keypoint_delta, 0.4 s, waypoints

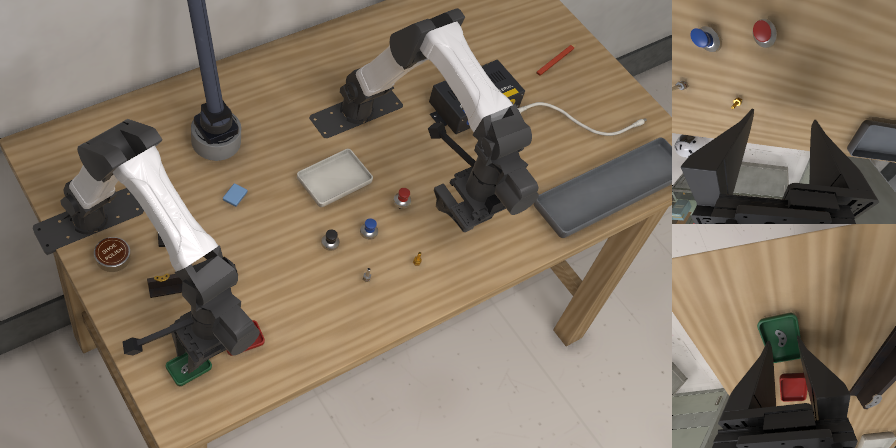R -103 1554 755, -2 100 2, -57 -2 82, 34. L 374 1470 1073, -3 100 4, 86 0 50, 75. Camera 1583, 8 82 56, 99 -10 0

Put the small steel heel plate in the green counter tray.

R502442498507498491499501502 L500500500
